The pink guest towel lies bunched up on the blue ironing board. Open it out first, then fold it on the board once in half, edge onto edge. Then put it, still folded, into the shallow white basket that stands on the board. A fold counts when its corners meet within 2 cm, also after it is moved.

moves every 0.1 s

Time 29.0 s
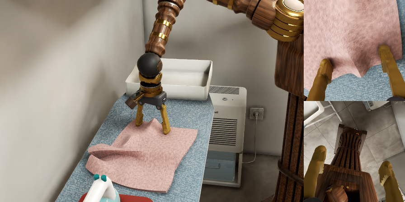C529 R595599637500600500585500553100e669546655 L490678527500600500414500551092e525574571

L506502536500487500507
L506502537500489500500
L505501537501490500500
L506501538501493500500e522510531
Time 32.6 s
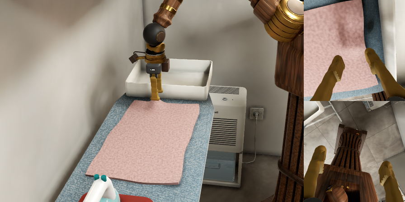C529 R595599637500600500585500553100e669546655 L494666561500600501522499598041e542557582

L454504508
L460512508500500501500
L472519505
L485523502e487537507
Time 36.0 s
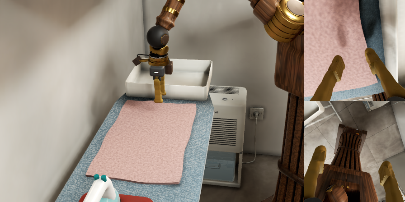C529 R594599637500600500585500553100e668546655 L497669561500600500522500598041e542556582

hold
hold
L499509498
L498517498500500500500
L498521498e492527512
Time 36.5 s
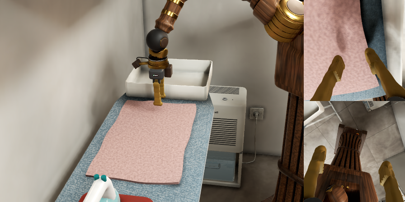C529 R594599637500600500585500553100e669546655 L496673561500600500522500598041e540558581

L499517498e494525512
L500513498e496522511
L500510498e497518509
Le499515509
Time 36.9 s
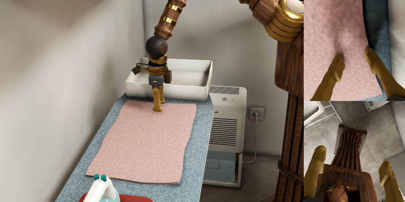C529 R594599637500600500585500553100e669546655 L495678561500600500522500598041e538562582

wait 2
L501501498500500500500
L501501498
L501501498500500500490
hold
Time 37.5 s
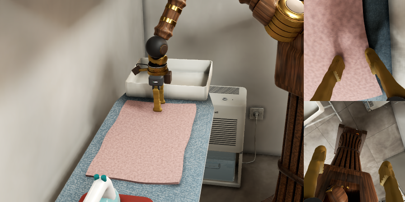C529 R595599637500600500585500553100e668546655 L495677561500600500522500598039e538563582

hold
hold
L501501498500500500490
hold
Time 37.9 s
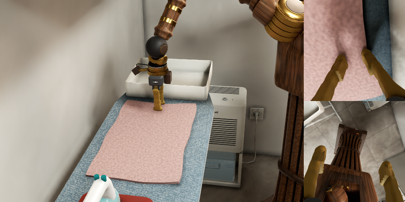C529 R594599637500600500585500553100e668546655 L495678561500600500522500598029e538563582

hold
L501501499500500500497
hold
hold
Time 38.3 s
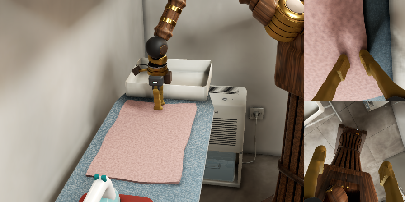C529 R594599637500600500585500553100e668546655 L495678561500600499522501598020e538563582

hold
L501501498501500500490
hold
hold
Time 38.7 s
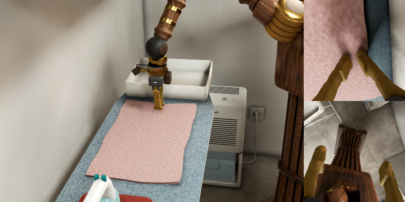C529 R594599637500600500585500553100e668546655 L495678561500600500522500598011e537563582

hold
L501500498500500500495
L501501498500500500495
hold
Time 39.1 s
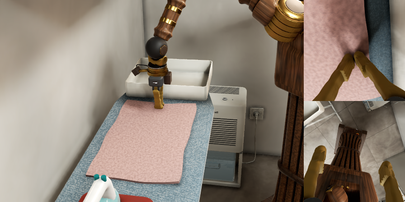C529 R594599637500600500585500553100e668546655 L495678561500600500522500598002e537563582

L501500499500500500495
hold
hold
hold
hold
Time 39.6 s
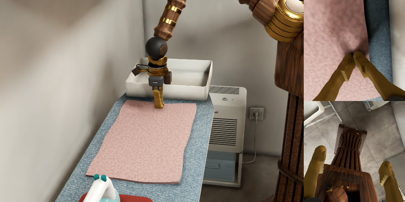C529 R594599637500600500585500553100e668546655 L496678561501600500522500598000e537563582

L500492498499500501500
L500486498498500502528
L501485498498500502500
L501489499499500501540
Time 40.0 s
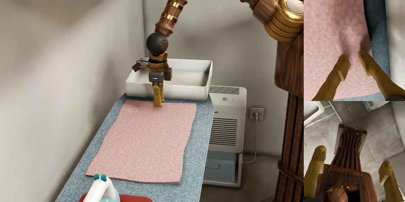C529 R594599637500600500585500553100e668546655 L496674561499600498522503597028e540561583

L501494499499500500539
L500498499500500500500
hold
L501500498
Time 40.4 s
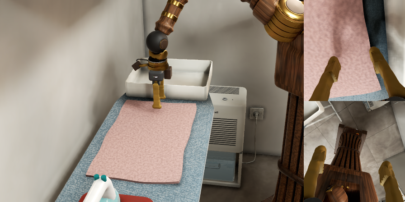C529 R594599637500600500585500553100e668546655 L496674561499600497522503597057e541561584

L501504498
L501508498
L501511498
L500511498
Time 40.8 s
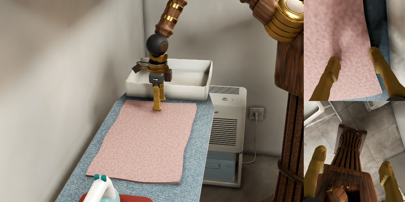C529 R594599637500600500585500553100e668546655 L496676561499600497522503597057e539562583

hold
hold
L501502498
hold
hold
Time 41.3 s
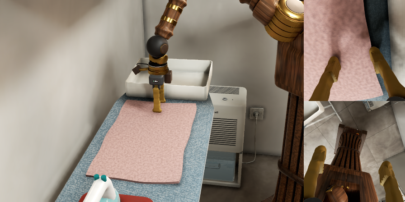C529 R595599637500600500585500553100e668546655 L496677561499600498522502597057e538563583

L501502498499500500490
L501502498499500500490
L501502498500500500490
hold
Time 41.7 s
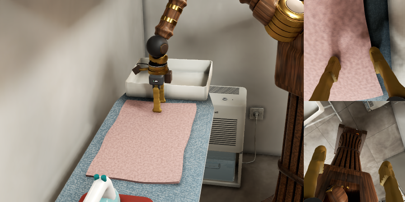C529 R595599637500600500585500553100e668546655 L496677561499600498522502597057e538563583

hold
hold
L501502498499500501497
hold
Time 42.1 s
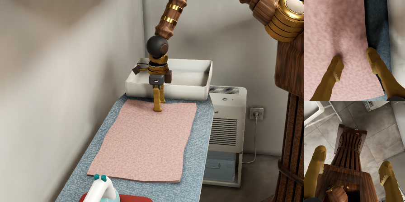C529 R595599637500600500585500553100e668546655 L496678561499600498522502597046e538563583

hold
L500502497500500500490
hold
L500502497500500500497
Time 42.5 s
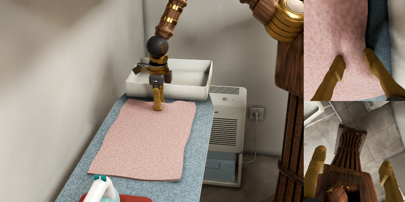C529 R595599637500600500585500553100e668546655 L495677561499600498522503597035e538562583

L501502498
hold
hold
L501502498500500500490
L501503498500500500490
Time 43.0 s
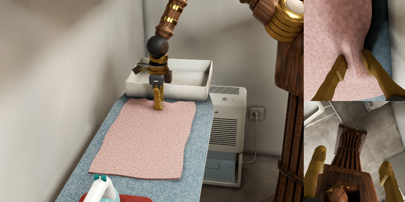C529 R595599637500600500585500553100e668546655 L496678561499600497522503597026e539562583

L501503498500500500495
hold
hold
hold
L500502498500500500490
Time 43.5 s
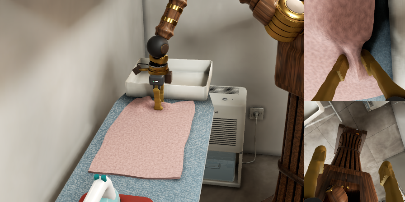C529 R595599637500600500585500553100e668546655 L496678561499600497522503597023e539563583

hold
L501501499500500500497
hold
hold
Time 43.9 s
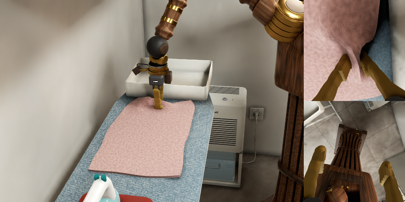C529 R594599637500600500585500553100e668546655 L495678561499600497522503597011e539563583

L501501498
L501501498501500500494
L501501498501500500494
hold
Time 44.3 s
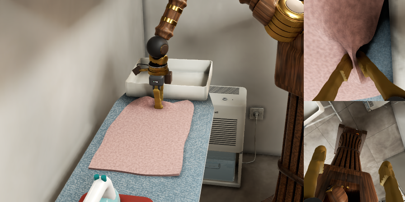C529 R594599637500600500585500553100e668546655 L495678561499600497522503597005e538563583

hold
hold
L501501498500500500490
hold
